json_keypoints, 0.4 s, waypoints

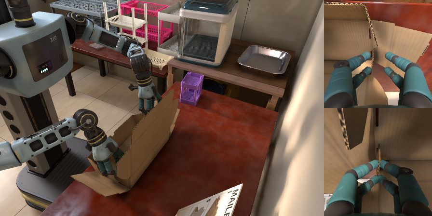R 501 -209 678, 50 -8 -86, 16 99 0, 0, tips 19 -4 129, 19 8 131, -19 5 130, -19 -4 128. L 503 104 717, 26 -4 -97, 16 99 0, 28, tips 18 22 131, 19 -22 131, -19 -22 131, -19 22 131. Base. Camera 796 -640 1352, -25 75 -61, 94 34 2
{"right": {"points": [440.7, -198.7, 781.1, 499.3, -218.5, 677.9, 502.6, -198.8, 677.8], "thumb": [19.2, -4.4, 128.8], "index": [18.6, 7.7, 130.9], "middle": [-18.6, 4.8, 130.4], "ring": [-18.6, -3.9, 128.4]}, "left": {"points": [471.8, 109.3, 833.1, 506.5, 128.0, 717.3, 499.1, 80.8, 717.3], "thumb": [18.5, 21.9, 130.7], "index": [18.6, -22.1, 130.8], "middle": [-18.6, -22.1, 131.0], "ring": [-18.6, 22.0, 131.0]}, "base": [0.0, 0.0, 0.000]}

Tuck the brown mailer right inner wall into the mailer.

{"right": {"points": [443.7, -198.1, 773.0, 497.7, -216.3, 667.0, 500.7, -196.6, 667.0], "thumb": [18.6, 21.3, 110.6], "index": [18.6, -33.3, 94.9], "middle": [-18.6, -34.6, 94.0], "ring": [-18.6, 35.3, 95.5]}, "left": {"points": [502.9, 100.3, 792.8, 512.4, 122.8, 672.9, 504.3, 76.0, 672.9], "index": [18.6, -22.2, 130.7], "middle": [-18.6, -22.2, 131.0], "ring": [-18.6, 22.1, 130.9]}, "base": [-0.1, 0.1, 0.000]}
